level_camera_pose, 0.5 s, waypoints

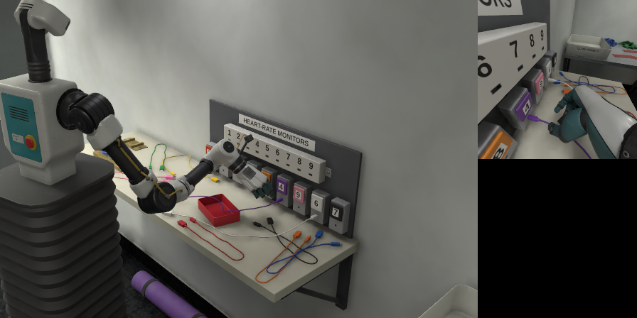R 109 867 1655, 41 85 33, 63 0 -77, 12, tips 15 28 124, 15 66 126, 6 43 74, -10 41 66, -21 39 60. Base. Camera 1829, 0 41 91, 100 -1 0
R527717664541585533563500423012t500500500i500500500m500500500r500500500l500500500 B500500500

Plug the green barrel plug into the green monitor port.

R522711663520595525585496448012t500499500r500500499
